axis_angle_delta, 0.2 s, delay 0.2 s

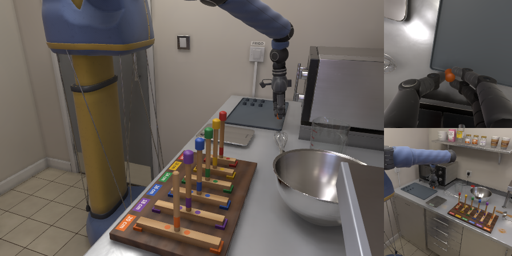R 862 -70 67, 13 2 -99, -8 100 1, 9, tips 0 -16 175, 15 17 178, -15 14 177. Base. Camera 809 -1371 498, -25 89 -38, 96 27 0

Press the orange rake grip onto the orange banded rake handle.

position: -2.6 -9.0 4.1; rotation: 0.42 0.90 -0.04 0.3; gripper: 0.0; thumb: 0.0 2.9 -1.6; index: 0.0 -2.6 -1.2; middle: 0.0 -2.2 -1.0
base: 0.0 0.0 0.0
